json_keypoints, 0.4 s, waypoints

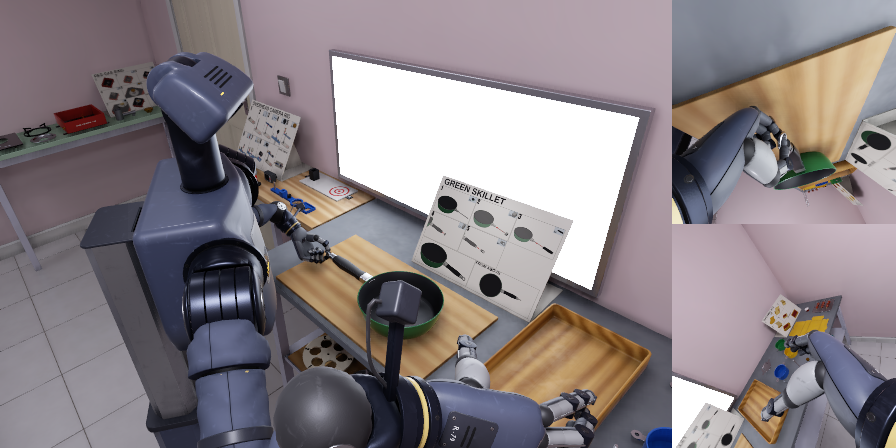R 369 -467 571, 64 67 -38, 68 -72 -12, 96, tips 15 -12 123, 21 106 124, 4 106 125, -13 107 122, -28 104 102. L 314 486 74, 76 -65 -3, 8 4 100, 0, tips 18 -39 107, 19 -53 108, 7 -44 74, -10 -40 66, -22 -39 59. Camera 157 -747 949, 12 84 -53, 98 -19 -7
{"right": {"points": [292.5, -547.5, 616.2, 330.0, -425.5, 577.6, 408.8, -509.4, 563.4], "thumb": [14.9, -12.0, 123.1], "index": [21.1, 105.6, 124.2], "middle": [3.9, 106.3, 125.3], "ring": [-12.5, 106.7, 121.6], "little": [-28.1, 104.4, 102.2]}, "left": {"points": [223.0, 564.3, 78.2, 314.6, 486.4, 84.2, 313.0, 485.6, 64.3], "thumb": [17.7, -38.5, 106.8], "index": [18.9, -52.7, 108.4], "middle": [6.6, -43.5, 73.8], "ring": [-10.0, -39.9, 65.8], "little": [-21.7, -39.4, 59.5]}}

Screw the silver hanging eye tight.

{"right": {"points": [293.5, -546.7, 616.2, 331.1, -424.8, 577.6, 409.9, -508.8, 563.4]}, "left": {"points": [251.0, 588.6, 72.5, 300.6, 478.9, 75.6, 312.4, 485.6, 61.0], "thumb": [18.8, -44.0, 102.8], "index": [20.9, -44.7, 103.5], "middle": [6.6, -43.5, 70.8], "ring": [-10.0, -39.9, 62.8], "little": [-20.6, -39.4, 56.2]}}
